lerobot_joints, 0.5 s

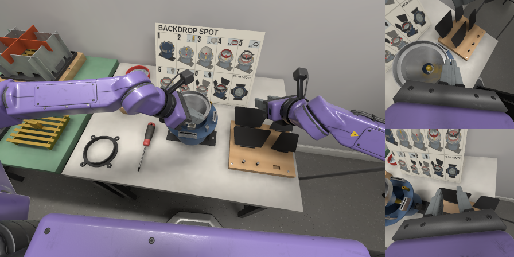R joints 97 76 76 137 28 60 45, 507 -194 964, 73 24 -64, 30 -95 -1, 34. L joints 95 54 85 131 68 53 0, 419 14 973, 25 -62 -74, -93 -38 0, 2. Torso joints 715. Base. Head 4 59. Camera 118 5 1415, 51 4 -86, 8 -100 0
{"right_j1.pos": 96.7, "right_j2.pos": 75.9, "right_j3.pos": 76.4, "right_j4.pos": 137.0, "right_j5.pos": 27.9, "right_j6.pos": 60.2, "right_j7.pos": 44.6, "right_grip.pos": 36, "left_j1.pos": 94.8, "left_j2.pos": 53.7, "left_j3.pos": 84.7, "left_j4.pos": 131.3, "left_j5.pos": 68.0, "left_j6.pos": 53.5, "left_j7.pos": -0.5, "left_grip.pos": 2, "t1.pos": 715.1, "forward.pos": 0.0, "left.pos": 0.0, "turn_left.pos": 0.0, "pan.pos": 4.5, "tilt.pos": 58.9}

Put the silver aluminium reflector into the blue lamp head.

{"right_j1.pos": 96.7, "right_j2.pos": 75.9, "right_j3.pos": 76.4, "right_j4.pos": 137.0, "right_j5.pos": 27.9, "right_j6.pos": 60.2, "right_j7.pos": 44.6, "right_grip.pos": 36, "left_j1.pos": 90.1, "left_j2.pos": 52.6, "left_j3.pos": 80.3, "left_j4.pos": 130.3, "left_j5.pos": 60.2, "left_j6.pos": 48.3, "left_j7.pos": 3.0, "left_grip.pos": 0, "t1.pos": 715.1, "forward.pos": 0.0, "left.pos": 0.0, "turn_left.pos": 0.0, "pan.pos": 4.5, "tilt.pos": 58.9}
